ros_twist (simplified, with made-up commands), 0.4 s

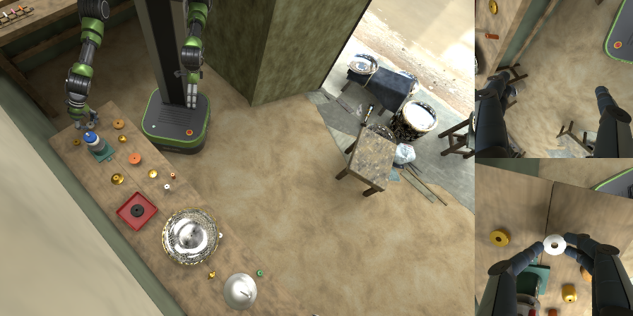R 507 -234 47, 0 0 -100, -93 36 0, 30, tips 0 -24 145, 12 23 146, -12 23 146. L 329 246 157, 43 4 -90, -90 -9 -43, 126, tips 0 75 145, 12 -74 147, -12 -74 147. Base. Camera 1081 471 1226, -41 2 -91, -14 99 9

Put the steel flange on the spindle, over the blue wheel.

right_twist: {linear: {x: 0.062, y: 0.046, z: 0.196}, angular: {x: 0.00, y: 0.00, z: 0.19}}
right_gripper: {position: 0.015}
right_thumb: {thumb_x: 0.000, thumb_y: 0.000, thumb_z: 0.000}
right_index: {index_x: 0.000, index_y: 0.000, index_z: 0.000}
right_middle: {middle_x: 0.000, middle_y: 0.000, middle_z: 0.000}
left_twist: {linear: {x: 0.000, y: 0.000, z: 0.000}, angular: {x: 0.00, y: 0.00, z: 0.00}}
left_gripper: {position: 0.126}
left_thumb: {thumb_x: 0.000, thumb_y: 0.000, thumb_z: 0.000}
left_index: {index_x: 0.000, index_y: 0.000, index_z: 0.000}
left_middle: {middle_x: 0.000, middle_y: 0.000, middle_z: 0.000}
cmd_vel: {linear: {x: 0.000, y: 0.000}, angular: {z: 0.000}}
